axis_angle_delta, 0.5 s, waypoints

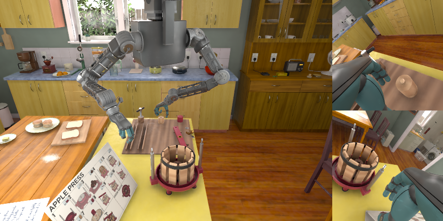R 393 -397 1122, 0 1 -100, 94 34 1, 36, tips 15 21 124, 24 72 126, 6 73 125, -10 40 66. L -25 19 962, 0 1 -100, 84 54 1, 64, tips 15 -7 124, 23 -87 126, 6 -86 125, -10 -40 66. Base. Camera 1245 -629 1692, -79 43 -44, 47 88 0

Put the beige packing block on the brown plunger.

right position: 0.0 0.0 0.0; gripper: 3.6; thumb: 0.0 -0.1 0.0; index: 0.0 -0.1 0.0; middle: 0.0 0.0 0.0; ring: 0.0 0.0 0.0
left position: -4.8 1.6 -1.8; rotation: 0.05 0.12 -0.99 2.2; gripper: 6.4; thumb: 0.0 0.0 0.0; index: 0.0 0.0 0.0; middle: 0.0 0.0 0.0; ring: 0.0 0.0 -0.1
base: 0.0 0.0 0.0
